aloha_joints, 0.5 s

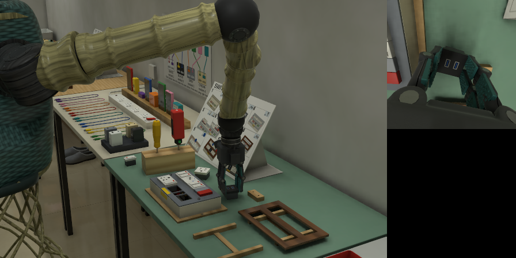R joints 114 42 27 109 -84 -42 -11, 665 -316 47, 0 0 -100, 91 -42 0, 44. Torso joints 833. Base. Camera -431 -1473 789, 60 73 -32, 77 -64 -2
[1.993, 0.734, 0.479, 1.903, -1.472, -0.729, -0.189, 0.39, 0.833, 0.000, 0.000, 0.000]

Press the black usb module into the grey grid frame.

[2.164, 0.757, 0.464, 2.135, -1.523, -0.798, -0.130, 0.31, 0.833, 0.000, 0.000, 0.001]
